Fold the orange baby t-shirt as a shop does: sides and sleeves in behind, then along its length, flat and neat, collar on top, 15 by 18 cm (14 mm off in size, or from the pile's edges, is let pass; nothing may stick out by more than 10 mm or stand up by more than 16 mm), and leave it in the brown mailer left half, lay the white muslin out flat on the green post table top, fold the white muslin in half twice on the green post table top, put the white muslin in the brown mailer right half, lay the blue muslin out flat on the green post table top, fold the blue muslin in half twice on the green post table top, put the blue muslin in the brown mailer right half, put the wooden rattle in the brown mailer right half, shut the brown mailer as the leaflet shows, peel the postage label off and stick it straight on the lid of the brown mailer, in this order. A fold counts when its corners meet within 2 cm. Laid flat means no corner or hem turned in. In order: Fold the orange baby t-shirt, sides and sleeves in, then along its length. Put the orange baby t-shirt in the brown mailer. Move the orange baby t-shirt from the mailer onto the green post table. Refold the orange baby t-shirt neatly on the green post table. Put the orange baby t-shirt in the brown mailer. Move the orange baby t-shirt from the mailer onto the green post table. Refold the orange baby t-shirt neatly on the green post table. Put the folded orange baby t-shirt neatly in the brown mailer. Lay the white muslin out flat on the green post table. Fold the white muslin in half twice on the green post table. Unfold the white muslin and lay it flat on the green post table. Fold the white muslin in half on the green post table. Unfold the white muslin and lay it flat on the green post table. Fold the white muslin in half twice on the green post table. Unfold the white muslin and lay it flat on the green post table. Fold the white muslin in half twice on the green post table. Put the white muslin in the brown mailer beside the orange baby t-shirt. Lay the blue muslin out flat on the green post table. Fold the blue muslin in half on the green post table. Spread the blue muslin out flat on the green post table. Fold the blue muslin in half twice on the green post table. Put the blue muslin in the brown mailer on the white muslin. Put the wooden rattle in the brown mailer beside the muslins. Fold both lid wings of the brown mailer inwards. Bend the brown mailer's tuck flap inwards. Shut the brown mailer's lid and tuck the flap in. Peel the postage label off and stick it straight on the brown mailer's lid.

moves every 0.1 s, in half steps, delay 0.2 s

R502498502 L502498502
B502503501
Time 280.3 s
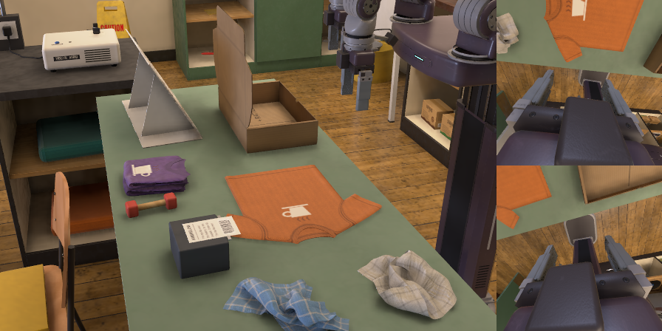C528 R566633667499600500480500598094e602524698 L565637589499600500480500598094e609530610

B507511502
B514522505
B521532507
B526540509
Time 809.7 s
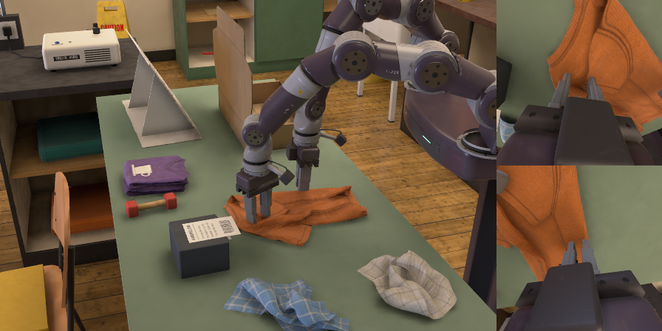C528 R536700594495600499483500599014e570582612 L506701562501600500577499564034e559598558

R500494502 L505480493500488500500
R498490502 L509490492498482500500
R497488505 L512488490498476500500
R497486505 L516486487500472500500
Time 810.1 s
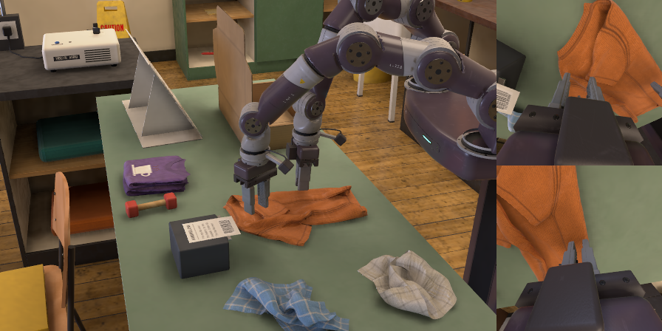C528 R536699594495600499483500599014e570582613 L506694561501600500572499569034e560594557

R499486504 L517484484500470500500
R497484505 L516484487500470500500
R497484505 L516482487500468498500
R497484505 L515484485500468498500
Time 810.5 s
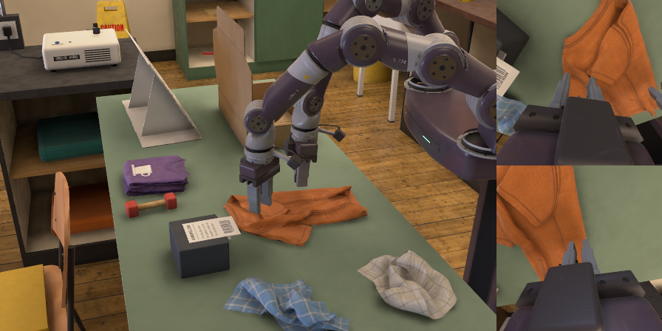C528 R535696595495600499483500599014e571580614 L509691558500600500556500583034e562589555

R495484505 L515484485498470500503
R497486505 L516484487498470500500
R497488505 L516486489500468500500
R497490505 L516488489500468500500
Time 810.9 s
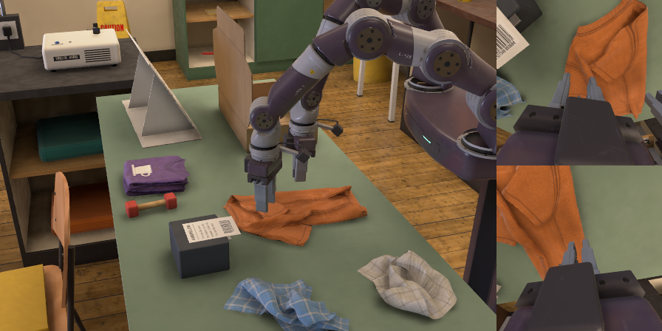C528 R534693596495600499483500599014e571578615 L512688554500600500534500594037e564585553

R496490503 L518490488500470498500
R498492502 L517492491500470498500
R498494502 L517494491500468500500
R498498502 L517496493500468500500
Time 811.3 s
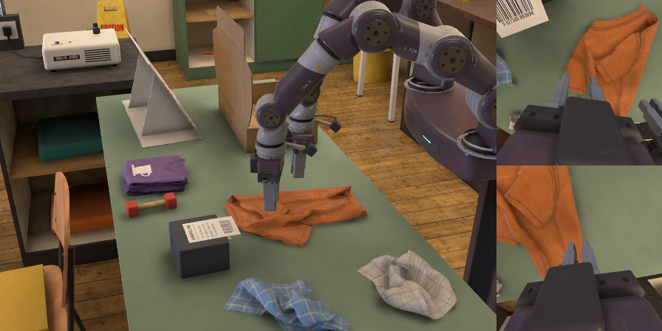C528 R533691596495600499483500599014e572577616 L515686552501600500510500599037e566582551

R498498500 L519500494500470500500
R498500500 L520502496500470500500
R498500502 L520504496500470500500
R498500502 L520506496500470500500
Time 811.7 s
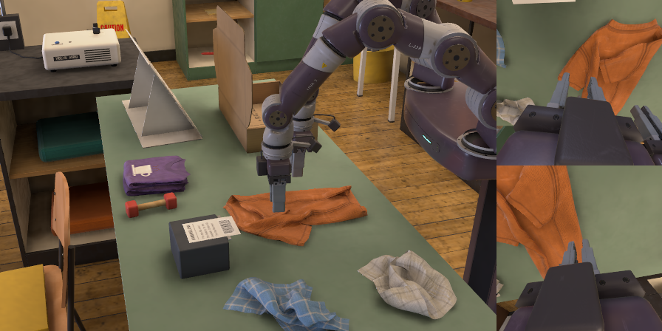C528 R532691597495600499483500599014e571577616 L519686550500600500486500599037e568579550

L520506498500468502500
R500502500 L520508498500468502500
R498502500 L522510498500470500500
R498502502 L522510498500470500500
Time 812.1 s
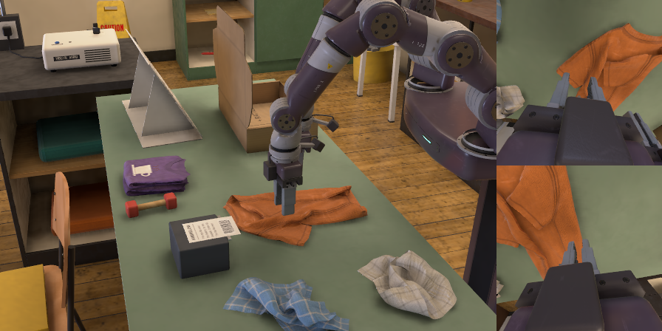C528 R531691597495600499483500599014e571578616 L523688549499600501462499592037e569578550

R500502502 L522510498500470500500
R500502500 L520510498500470500500
R498502500 L522512500500468500500
R498502502 L522512500500468502500
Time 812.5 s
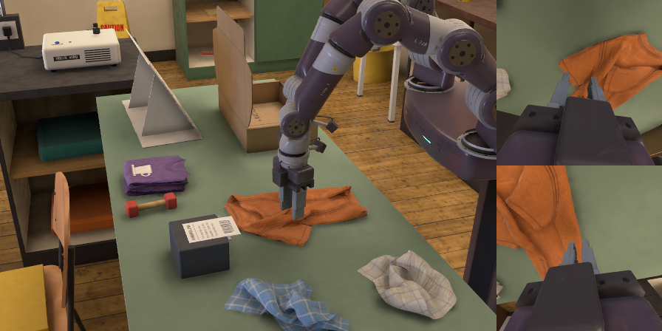C528 R531692597495600499483500599014e570579616 L527690548499600501441499581037e570578549

R498502502 L522510498500470502500
L520508498502472500500
R500500500 L518508499502476500500
R500500500 L512506500500480500500
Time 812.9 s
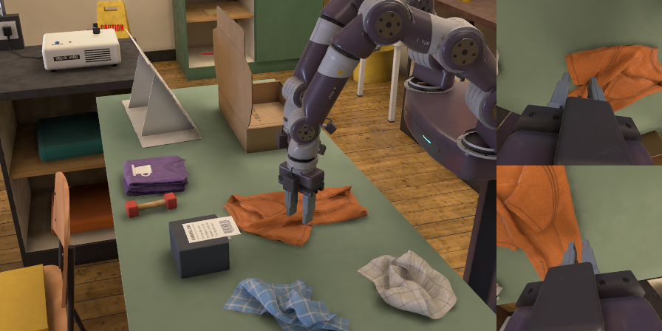C528 R530693597495600499483500599014e570579616 L532693548498600501424498564037e570578548

L510504500500486500500
R500500502 L508500500500492500500
hold
hold
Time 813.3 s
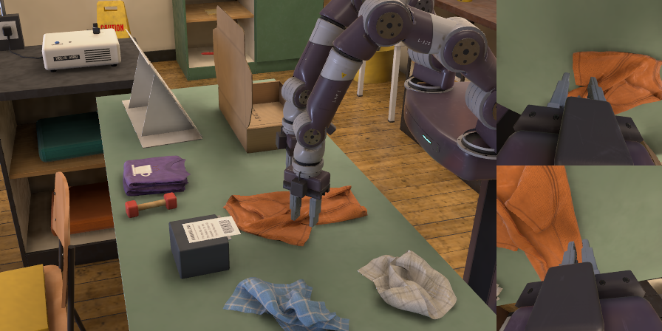C528 R530693597495600499483500599014e569580616 L534695548498600502415497553037e571578548

hold
R496510491500498498500 L502502502
R490522481500496498500 L502508502500496502500
R486526480500496500500 L502512500500494502500
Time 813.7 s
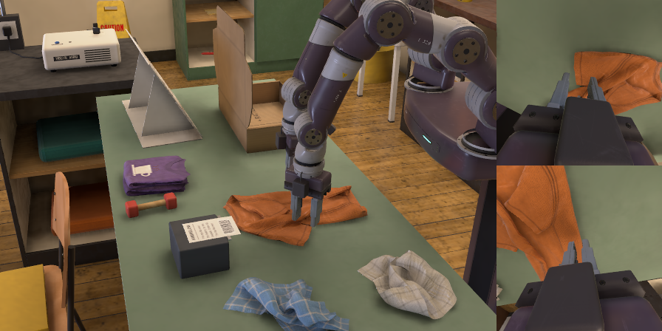C528 R529694596496600499482500598014e569581615 L534695548498600502415497553037e570578548

R488526482500496500500 L502514500500492502500
R496528489 L502518502500490502500
R499528496 L504520501500490502500
R502522502500500500500 L504520501500490502500
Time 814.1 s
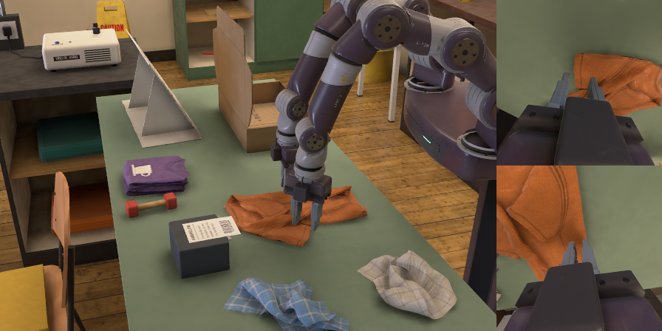C528 R526701592497600499480500598014e566588612 L534699548497600502412496547037e569580548

R502516502 L504518501500490502500
R502508502 L504518501500492502500
R502498502 L504516501500494502500
R502482502 L502512502500494502500
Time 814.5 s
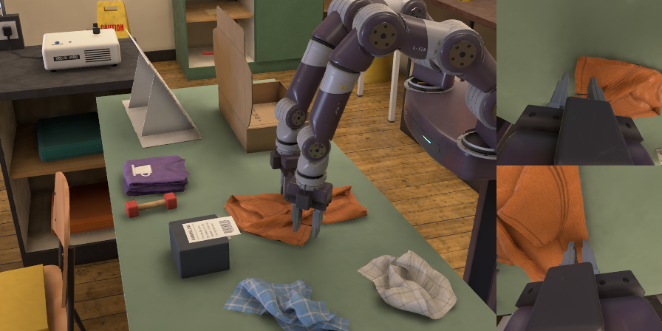C528 R527705592497600500480500598014e564591612 L535704548495600502409495541037e567584548

R498468500 L502508502500494502500
R483474497
R469488496 L502500500500500500495
R460494493 L498500500
